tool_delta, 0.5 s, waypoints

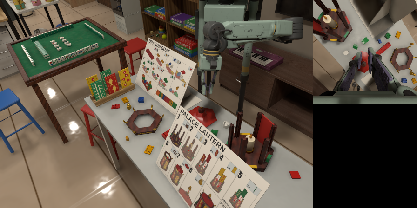R 148 646 818, -12 95 -30, -99 -11 5, 17. Base. Camera 891, -7 65 76, 99 11 0

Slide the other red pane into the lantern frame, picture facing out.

R398680480483498535502 B500500500
